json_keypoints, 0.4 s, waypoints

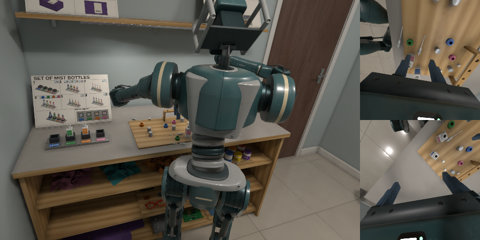R 416 3 256, 0 0 -100, 0 100 0, 110. L 331 196 142, 2 -9 -100, 92 40 -1, 47. Base. Camera -767 36 663, 89 11 -44, 17 -98 8
{"right": {"points": [416.4, 3.1, 376.4, 416.5, -62.0, 256.4, 416.5, 68.0, 256.3]}, "left": {"points": [327.7, 206.4, 261.4, 361.5, 209.5, 141.5, 299.8, 182.6, 142.3]}, "base": [0.0, 0.0, 0.000]}

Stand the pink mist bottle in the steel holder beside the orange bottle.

{"right": {"points": [416.5, 3.0, 376.1, 416.5, -62.0, 256.1, 416.5, 68.0, 256.1]}, "left": {"points": [324.6, 147.1, 240.1, 360.1, 143.3, 120.6, 294.9, 126.6, 120.8]}, "base": [-0.2, 0.0, 0.000]}
